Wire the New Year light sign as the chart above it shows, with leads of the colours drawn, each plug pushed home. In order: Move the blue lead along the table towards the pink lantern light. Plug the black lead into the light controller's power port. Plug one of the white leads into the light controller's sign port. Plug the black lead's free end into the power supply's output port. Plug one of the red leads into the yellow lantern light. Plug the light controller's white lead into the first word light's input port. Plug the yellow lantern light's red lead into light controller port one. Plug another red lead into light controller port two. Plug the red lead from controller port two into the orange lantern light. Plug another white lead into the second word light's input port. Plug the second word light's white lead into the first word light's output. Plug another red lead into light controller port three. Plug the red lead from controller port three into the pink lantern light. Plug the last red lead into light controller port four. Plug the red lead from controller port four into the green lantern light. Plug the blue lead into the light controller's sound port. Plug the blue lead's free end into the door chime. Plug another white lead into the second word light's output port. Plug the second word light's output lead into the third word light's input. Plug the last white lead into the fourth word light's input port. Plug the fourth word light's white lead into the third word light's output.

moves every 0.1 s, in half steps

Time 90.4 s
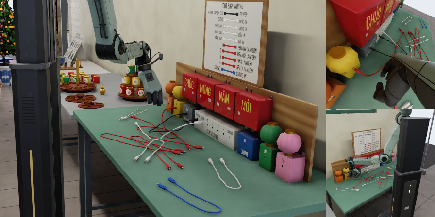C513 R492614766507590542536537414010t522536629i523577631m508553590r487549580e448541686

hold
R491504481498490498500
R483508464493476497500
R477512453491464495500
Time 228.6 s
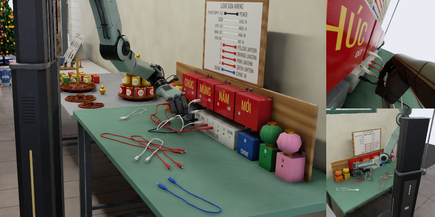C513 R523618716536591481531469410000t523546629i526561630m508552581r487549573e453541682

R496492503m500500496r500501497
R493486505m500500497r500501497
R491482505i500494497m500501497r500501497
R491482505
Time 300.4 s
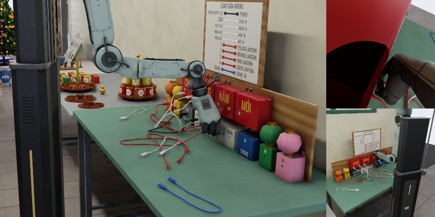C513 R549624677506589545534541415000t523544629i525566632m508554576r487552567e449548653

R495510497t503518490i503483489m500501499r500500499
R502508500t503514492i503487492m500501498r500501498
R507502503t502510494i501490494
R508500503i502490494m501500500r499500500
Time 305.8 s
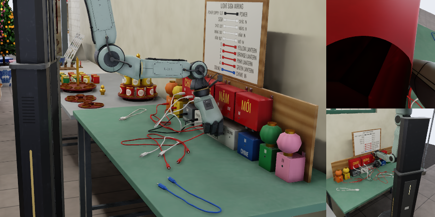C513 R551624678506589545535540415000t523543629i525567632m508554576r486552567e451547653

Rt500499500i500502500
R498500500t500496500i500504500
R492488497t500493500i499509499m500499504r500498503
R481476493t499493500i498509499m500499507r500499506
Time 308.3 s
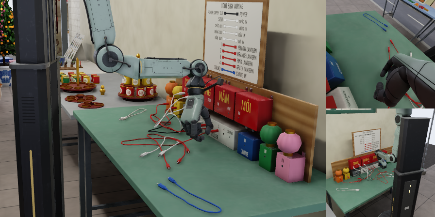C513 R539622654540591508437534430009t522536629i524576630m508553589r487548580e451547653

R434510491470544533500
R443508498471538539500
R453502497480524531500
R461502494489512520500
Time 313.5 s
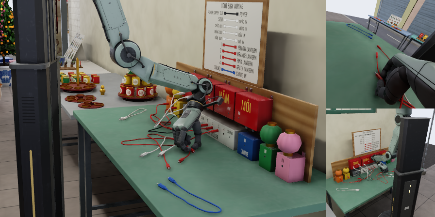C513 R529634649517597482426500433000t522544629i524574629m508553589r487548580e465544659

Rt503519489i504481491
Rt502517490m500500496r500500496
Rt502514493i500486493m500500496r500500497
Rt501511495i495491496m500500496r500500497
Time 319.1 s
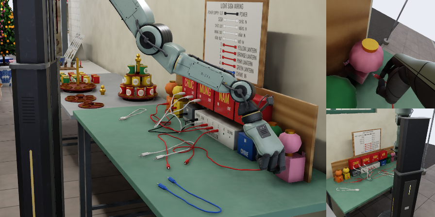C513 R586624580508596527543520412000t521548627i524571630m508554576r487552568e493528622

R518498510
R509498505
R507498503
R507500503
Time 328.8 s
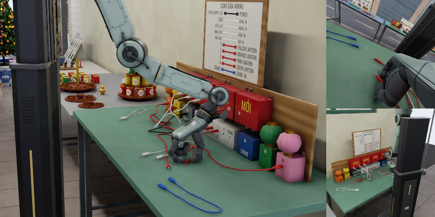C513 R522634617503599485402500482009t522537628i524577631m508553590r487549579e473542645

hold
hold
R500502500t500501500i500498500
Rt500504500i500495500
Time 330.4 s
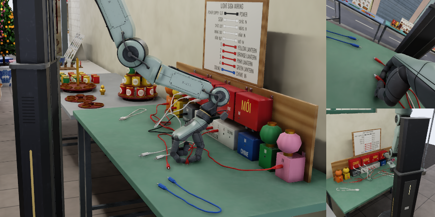C513 R522635617503599485402500482000t522541628i525568630m508553586r487549576e473541645

R503490508500492498500i500497499
R509478517499482496500
R514472524501474494500t500503500
R514470528501468492500t500504499i500497499m500500499r500500499
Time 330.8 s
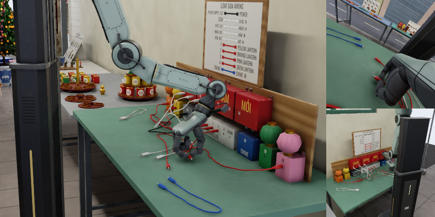C513 R525630621509599486405504468000t522543628i525567630m508553586r487549576e468543647

R513474531501464492500i501496499
R512480529503462492500t501505498i501495498
R512484529503462492500t501506498i501494498m500500499r500501499
R512484529503464492500i501493497
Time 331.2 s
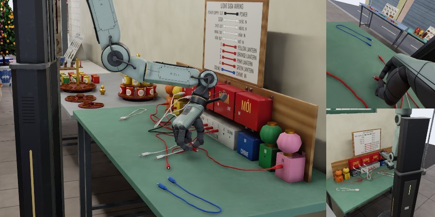C513 R528625628518598492419510442000t522543628i525566631m508553584r487549575e458546650

R510486527505464491500t501507497m500500499r500500498
R510488527505462491500t501508496i502492495m500500499
R510492527505462493500t501509496i502491495m500500498r500500498
R510492527507464493500t501510496m500500497r500501498
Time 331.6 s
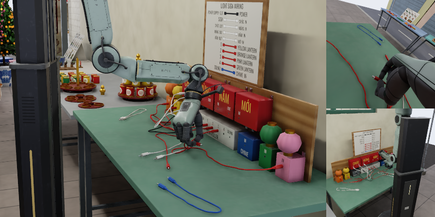C513 R531623634524597502439517422000t522543628i526566631m508553583r487549573e449548650

R510494527507464493500i501490495m500500497r500501497
R512494527507464493500t501510495m500500496r500501497
R512494527507464493500t502511494i502489493r500501497
R512494527507464493500t502510495i502490494m500501497
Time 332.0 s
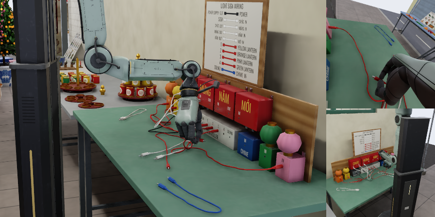C513 R533621641527595514464523410000t522544629i525566631m508553578r487551569e442548650

R512498527509462495500t502511494i502489493m500501498r500501498
R516498526510462497500m500501498
R516498526508464497500
R518498528510464497500t501510495i502490494
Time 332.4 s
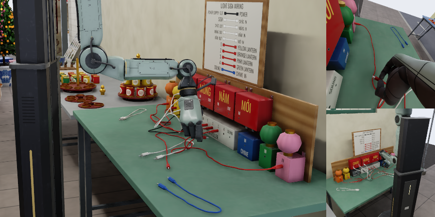C513 R536621648523593527491530405000t522544629i525566631m508554576r487552568e438548649

R520500527510464497500
R520502529510464497500t501511494i502489493
R523504531510464499500t502513493i503487492
R527506532510464501500t502515492i503485491
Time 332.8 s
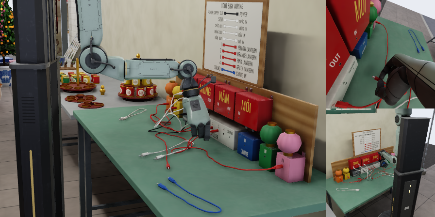C513 R541621655514591539518537409000t522544629i525566631m508554576r487552568e438548649

R532508538508464501500t503517491i504484490
R536510541508468499500i504483489
R534512539506482499500t503518490m500500501
R529510534i504483488r500500501
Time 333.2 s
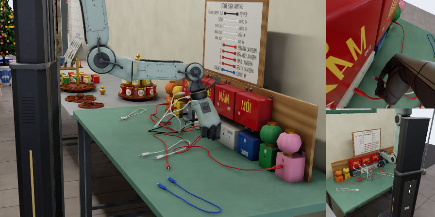C513 R548624664506589545535541416000t522544629i525566631m508554576r487552568e445548650

R517506522500500500500i504482488
hold
Ri504483488m500500499r500500499
Rt502513493i503487491m500501498r500501498
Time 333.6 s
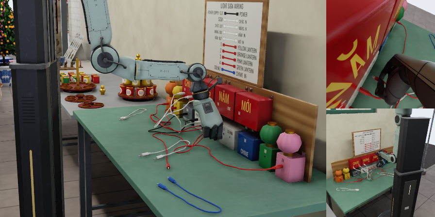C513 R549624665506589545535541415000t522544629i525566631m508554576r487552568e448548651

Rt501510495i502490494
Rm500500499
hold
hold
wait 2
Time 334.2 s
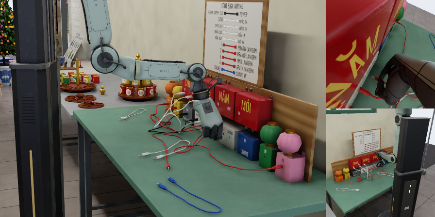C513 R549624665506589545535541415000t522544629i525566631m509554575r487552567e447548651

hold
hold
R513502504
R524502509
R521500507
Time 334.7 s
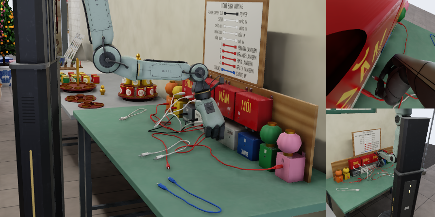C513 R552624666506589545535541415000t522544629i525566631m509554575r487552567e450548651

R511500504
R507500503
R507500503
hold
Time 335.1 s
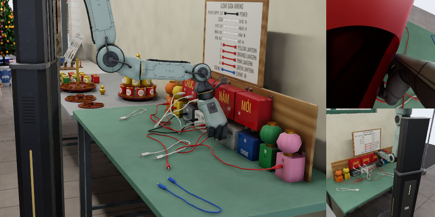C513 R554624667506589545534541415000t522544629i525566631m509554575r487552567e452547652

Rt502512494i502488492m500500501r500499501
Rt503514493i503486491
Rt503516491i504484489
Rt503519489i504481487
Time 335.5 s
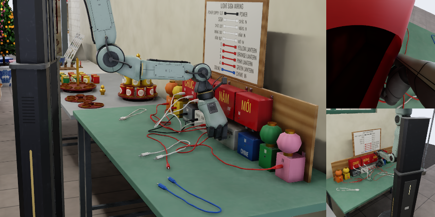C513 R554624667506589545534541415000t522544629i525566631m508554576r487552568e452547652

R504498501t504521488i505480486
R506498501i505480485
R508498503
R511498504
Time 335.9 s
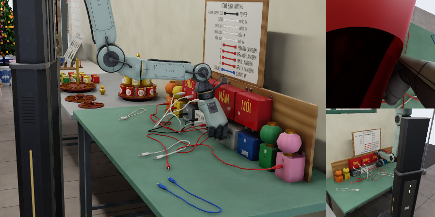C513 R554624667506589545534541415000t522544629i525566631m508554576r487552568e453547652

R513498504
R515496506
R517494506
R517494506
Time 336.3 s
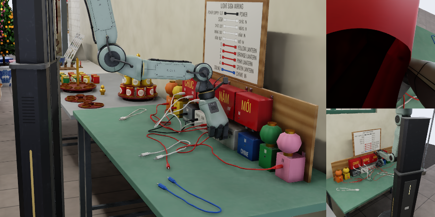C513 R555624667506589545534541415000t521544628i525566631m508554576r487552568e454547652

R519498507
R520500509
R519494507
R513492504
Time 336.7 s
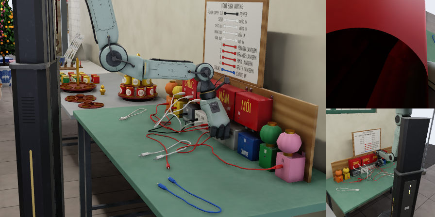C513 R556624668506589545534541415000t520544628i525566631m508554576r487552568e455547652

R513494504
R513496504
hold
hold
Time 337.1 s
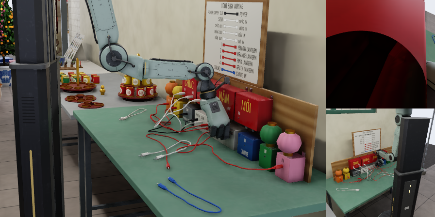C513 R556624668506589545534541415000t520544628i525566631m508554576r487552568e455547652

R507498503
R502498500
R496500499
R492500497
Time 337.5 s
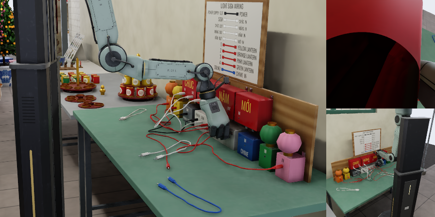C513 R556624668506589545535541415000t521544628i525566631m508554576r487552568e454547652

R491502495t505519490i504481487
Rt505519489i505480486
Rt505521488i505480485
hold
Rt503516492i503484490
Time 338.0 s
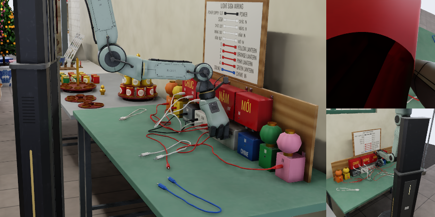C513 R556624668506589545535541416000t522544629i525566631m508554576r487552568e454547652

Rt501506498i501494497
R496500499t500499500i499500500
Ri499501500
Rt500499500
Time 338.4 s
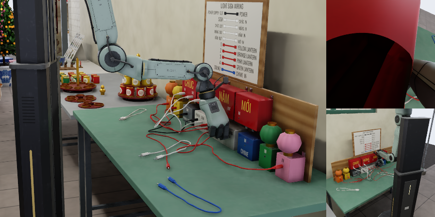C513 R555624667506589545535541415000t522543629i524567632m508554576r487552568e454547652

Rt500499500i500501500
Rt500496500i500504500
Rt500492501i499510499m500499504r500499503
Rt500493500i499510499m500498508r500497507
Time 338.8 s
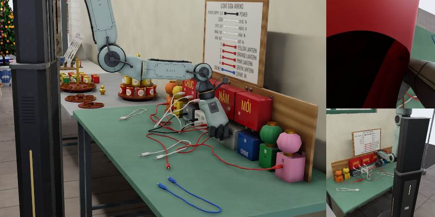C513 R555624667506589545534541415005t522539629i524571631m508554577r487551568e453547652

Rt500497499i499505499m500498509r500497508
R498498498t500500499m499500507r500499507
R485482492t500501500m499500505r500500505
R469466482500504500500m500500504
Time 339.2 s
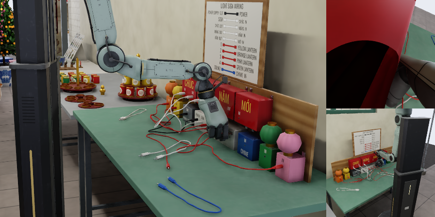C513 R554623667506589545535541415009t522536628i523577630m508552587r487549578e452547651

R448458465495524497500r500500502
R432462449491544495500
R431482439487558496500
R438504436483564496500
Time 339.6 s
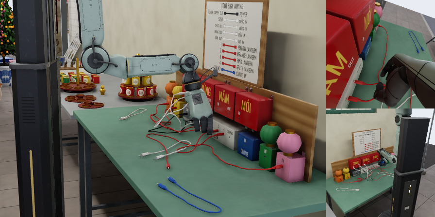C513 R541615656521591536510535407009t522536629i523577630m508552589r487549579e438548649

R444514437484568498500
R449514441484568500500
R453512444482568503500
R453512444480568505500
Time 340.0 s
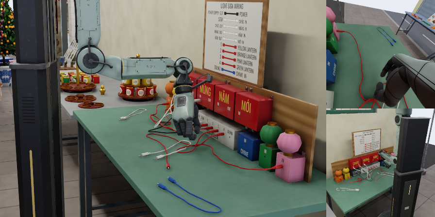C513 R530618642534594510462523411009t522536629i523577630m508552589r487549579e435548649

R453512444483568507500
R451512442483568509500
R451514438485568510500
R448514435486568512500
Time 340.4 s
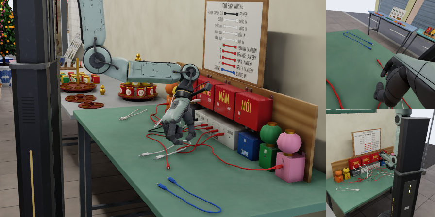C513 R519621628527595483422511439009t522536629i523577630m508552589r487549579e442548650

R445514429488564514500
R443514429492556513500
R453512442493538509500
R466508459495520505500
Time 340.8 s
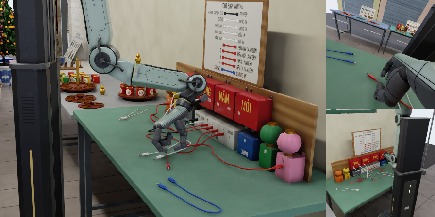C513 R508624613510595470404502473009t522536629i523577630m508552589r487549579e448548648

R480504477
R495500493
hold
hold
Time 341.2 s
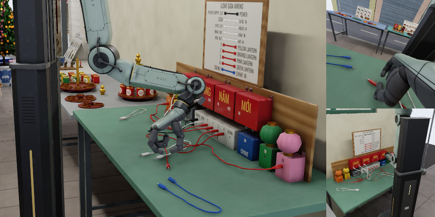C513 R505624610508594468403500476009t522536629i523577630m508552589r487549579e447548648

hold
hold
hold
R501514490
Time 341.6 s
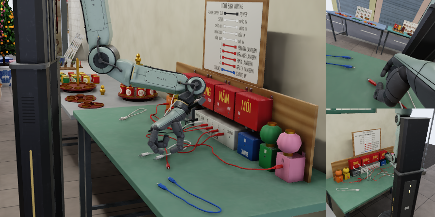C513 R505625610508594468403500476009t522536629i523577630m508552589r487549579e448548648

R503528481
R503536481
R502536488502498500500
R499530492
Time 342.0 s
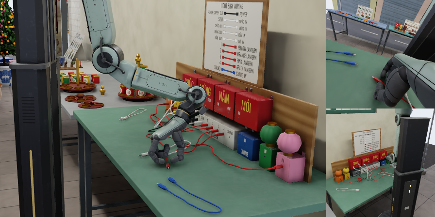C513 R506632606508595469403500476009t522536629i523577630m508552589r487549580e451547647

R499520496
R500510500
hold
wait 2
R498502500t500502500i501497500
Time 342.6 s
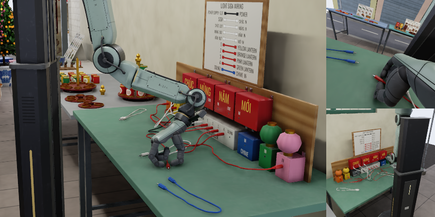C513 R506634606508595469403501476008t523537629i523576630m508552589r487549579e452547647

Rt500504500i501495500
R500504500
Ri500495500
Ri500496500
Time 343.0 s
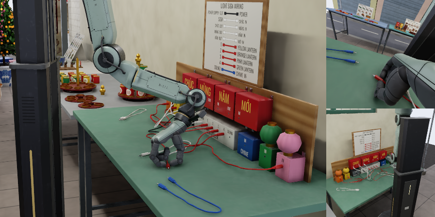C513 R506634606508595469403501476002t523541628i524570630m508552589r487549579e452547647

Ri500496501
R498502500t499502501i500496501
Rt499503500i500501500
Rt500503499i501497498
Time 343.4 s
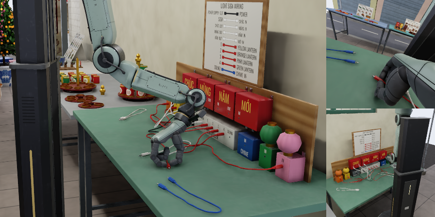C513 R506634606508595469403501476000t522542628i524569631m508552589r487549580e452547647

Rm500500498r500500498
Rt500502499i500495498
Rm500500497r500500497
hold
hold
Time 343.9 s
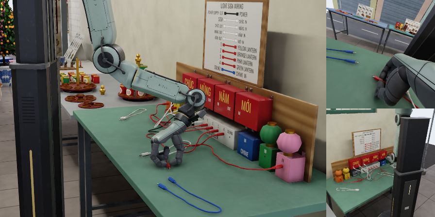C513 R506634606508595469403501476000t523542628i525567630m508552586r487549577e452547647

R510496484500492500500
R522488471502482498500
R533484461503474495500t501503499
R536482458503466493500t501504499i501497499m500500499
